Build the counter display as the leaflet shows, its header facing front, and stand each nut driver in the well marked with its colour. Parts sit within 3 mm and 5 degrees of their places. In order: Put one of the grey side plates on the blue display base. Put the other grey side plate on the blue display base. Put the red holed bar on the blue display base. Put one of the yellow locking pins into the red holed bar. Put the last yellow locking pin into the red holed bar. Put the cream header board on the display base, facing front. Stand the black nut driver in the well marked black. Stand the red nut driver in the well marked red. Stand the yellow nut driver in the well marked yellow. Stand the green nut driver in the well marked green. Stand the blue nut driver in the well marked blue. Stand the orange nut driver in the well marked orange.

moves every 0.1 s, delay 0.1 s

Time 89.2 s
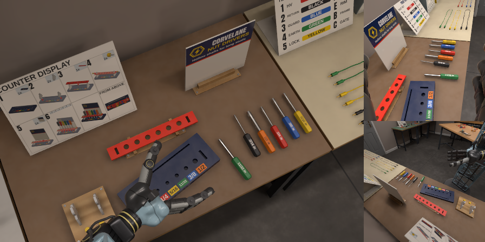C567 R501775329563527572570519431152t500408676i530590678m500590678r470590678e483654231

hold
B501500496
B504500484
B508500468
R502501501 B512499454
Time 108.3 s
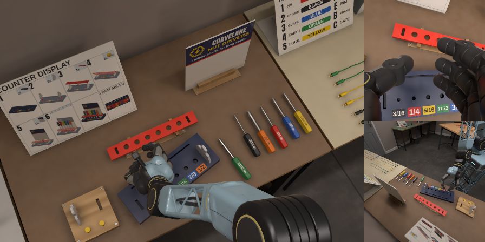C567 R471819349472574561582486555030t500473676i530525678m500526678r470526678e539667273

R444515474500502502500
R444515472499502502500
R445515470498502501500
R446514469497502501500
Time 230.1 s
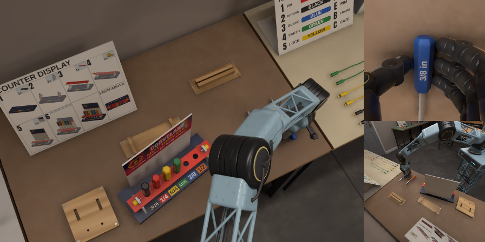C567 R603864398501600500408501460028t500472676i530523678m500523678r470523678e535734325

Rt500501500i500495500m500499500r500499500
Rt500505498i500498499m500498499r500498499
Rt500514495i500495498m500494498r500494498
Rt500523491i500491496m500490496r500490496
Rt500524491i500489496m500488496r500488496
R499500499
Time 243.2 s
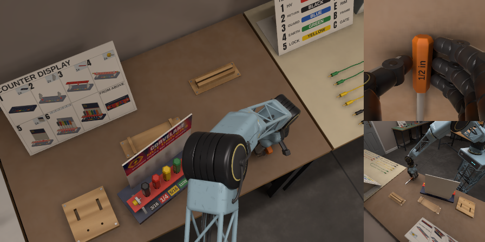C567 R579864384500600501407501463026t500472676i530520678m500521678r470521678e520717320

Rt500524491i500489496m500489496r500488496
R500498499m500489496
R499489499
R500480500500501502500
R499474500501505506500e513482491
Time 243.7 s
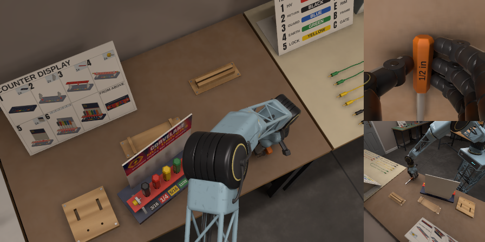C567 R579863383500600500407500463023t500474675i530520678m500520678r470520678e519716319

R497474498502510513500
R492475496502516520500
R485476494502520525500
R478476493501522527500
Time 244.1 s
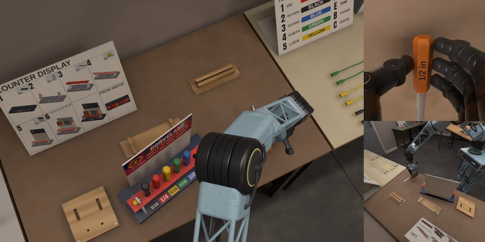C567 R577852383484599503404486475023t500474675i530520678m500520678r470520678e528709315

R471475491500522528500
R465473489498521528500
R461469489495521528500
R459466488493521528500
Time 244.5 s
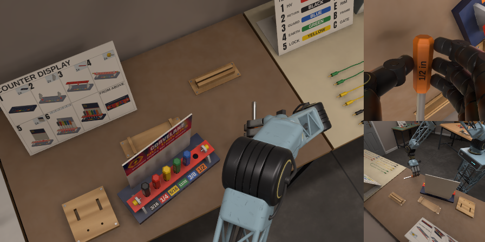C567 R565842379452587513413451504023t500474675i530520678m500520678r470520678e540702309

R458463487490520527500
R457461487487519526500
R458459488484517525500
R459458489481515525500
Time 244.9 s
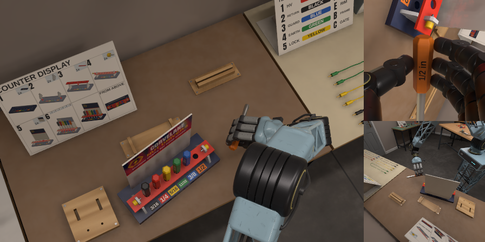C567 R547827374429568520441427535023t500474675i530520678m500520678r470520678e543695303

R462458489478513524500
R465460490476510524500
R468466491474508523500
R473472493473506522500
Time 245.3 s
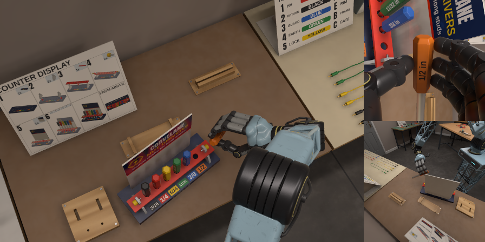C567 R531810369414548518474429566023t500474675i530520678m500520678r470520678e542689299

R477478494472504521500
R480486495472502520500
R485498496472500520500
R489510497472499520500e519535520
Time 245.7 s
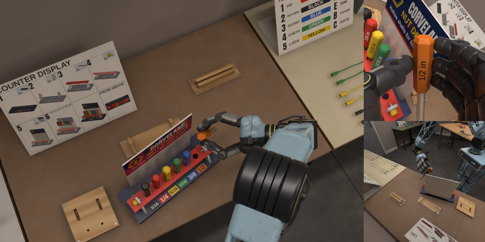C567 R521800367405528510497457590023t500474675i530520678m500520678r470520678e542692301

R493520498474498519500e532541518
R497526499477498516500e542543513
R499526500484498512500e537539510
R500524500492499506500e521529508
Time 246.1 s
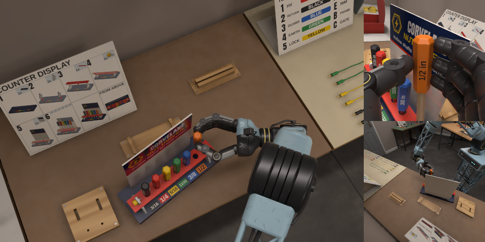C567 R517807366400506501501493600023t500474675i530520678m500520678r470520678e553707308

R499517500e508516506
R500508499500500500500
hold
hold
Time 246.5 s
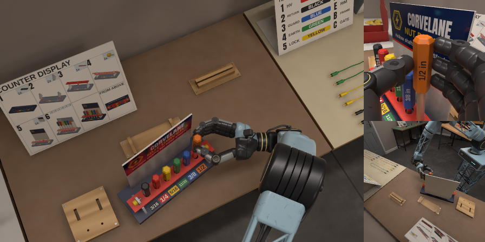C567 R517814366400500500500500600023t500474675i530520678m500520678r470520678e559715311

R499499500
hold
hold
R502500501
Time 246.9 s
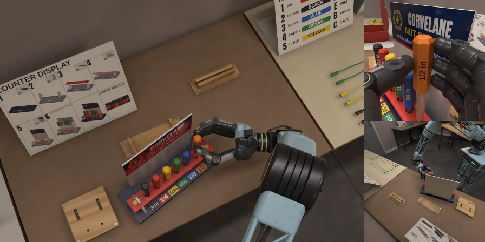C567 R517814365400500500500500600023t500474675i530520678m500520678r470520678e559715311

R503503502499500500500
R502516502
R500528501
R500533500
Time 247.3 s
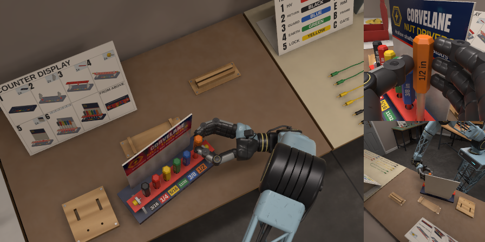C567 R518818366400500500500501600023t500474675i530520678m500520678r470520678e559717312

R500528499
R500517499
hold
hold
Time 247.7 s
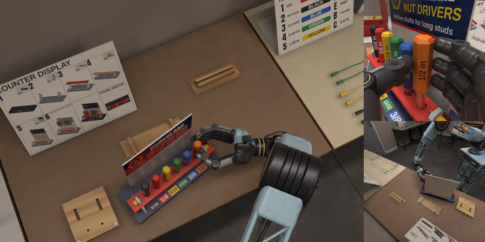C567 R518828366400500500500501600023t500474675i530520678m500520678r470520678e561727315

hold
hold
R501501500
R501503500
R501507500
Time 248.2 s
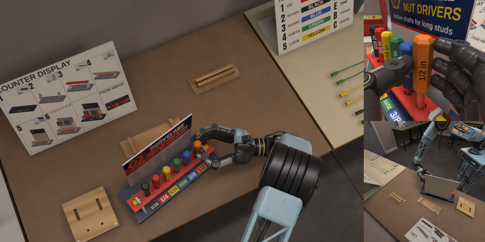C567 R518828366400500500500501600023t500474675i530520678m500520678r470520678e561727315

R500508500
R500506500
hold
hold
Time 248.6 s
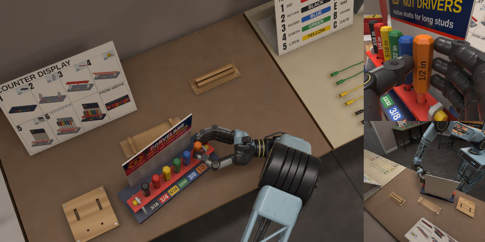C567 R518830366400500500500501600023t500474675i530520678m500520678r470520678e561729316

hold
R500505500t500517494i500492497m500492497r500490496
R500510499t500513496i500494498m500494498r500492497
R500509499t500510498i500495499m500495499r500494498
R500503500t500508498i500496499m500496499r500495498
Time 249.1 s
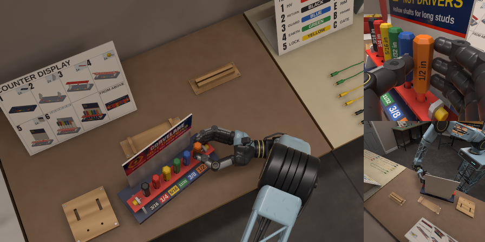C567 R518833366400500500500501600024t500474675i530520678m500520678r470520678e561731316

Rt500507498i500497499m500497499r500496499
Rt500506498
Rt500505499i500498499m500498499r500497499
Rt500502500i500499500m500499500r500499500
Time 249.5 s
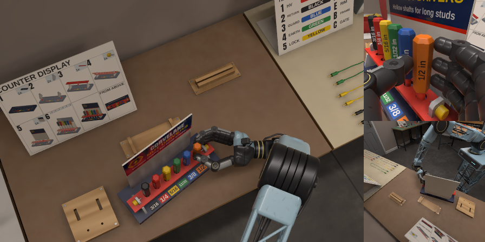C567 R518833366400500500500501600025t500473676i530521678m500521678r470520678e561732317

Rt500499500i500501500m500501500r500501500
hold
Ri500501500m500501500r500501500
Rt500499500i500501500m500501500r500501500
Rt500497500i500503500m500503500r500503500
Rt500494500i500508500m500508500r500508500
Rt500496500
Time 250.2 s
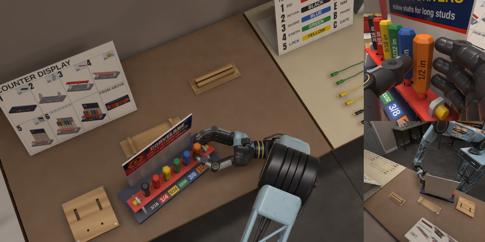C567 R518833366400500500500501600029t500470676i530523678m500523678r470523678e561732317

hold
Rt500501500
hold
hold
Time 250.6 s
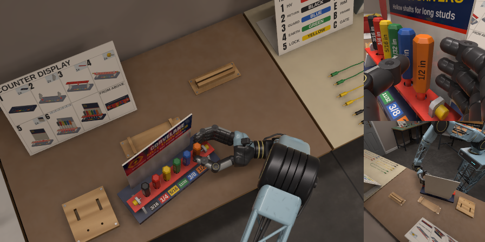C567 R518833366400500500500501600040t500467676i530530678m500530678r470530678e561732317

hold
hold
hold
hold
R513500500t500497500i500503500m500503500r500503500
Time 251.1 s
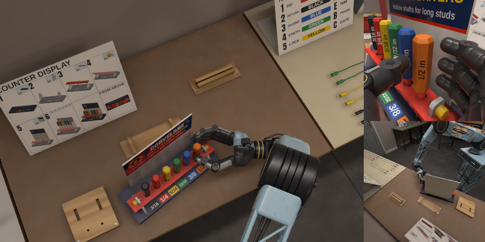C567 R518833366400500500500501600039t500468676i530530678m500530678r470530678e561732317

R527498499t500494500i500506500m500506500r500506500
R540490494t500491500i500509500m500509500r500509500
R541480488t500489500i500511500m500511500r500511500e521488485
R539475486t500489500i500510500m500510500r500510500e529483478
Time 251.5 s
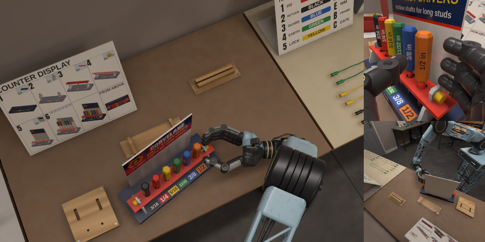C567 R527832365400500500500501600049t500463677i530535678m500535678r470535678e565732315

R534476487500500500500i500507500e535483473
R527481490e533488475
R519486492e520491483
R510492496m500501500e508495492
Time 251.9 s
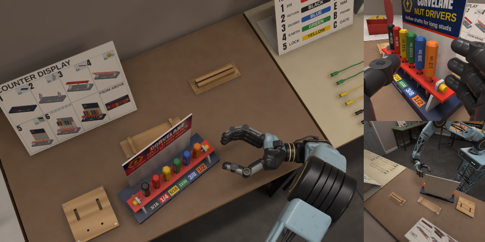C567 R542823360400501500500501600068t500453677i530545678m500545678r470545678e578725306

hold
hold
hold
hold
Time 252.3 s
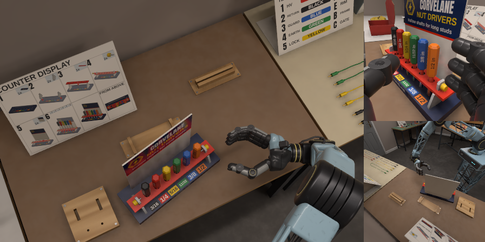C567 R544821359400501500500501600070t500452676i530545678m500545678r470545678e580724304

hold
hold
hold
hold
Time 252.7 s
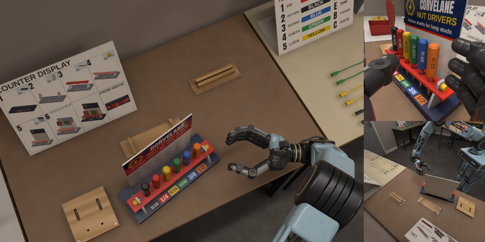C567 R544821359400500500500501600070t500452676i530545678m500545678r470545678e580724304

hold
hold
hold
hold
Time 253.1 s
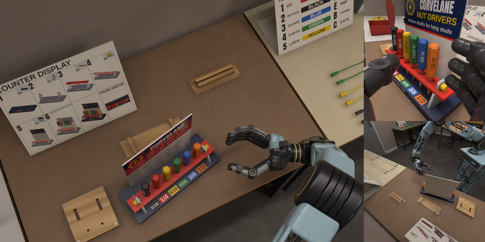C567 R544821359400500500500501600070t500452676i530545678m500545678r470545678e580724304

done
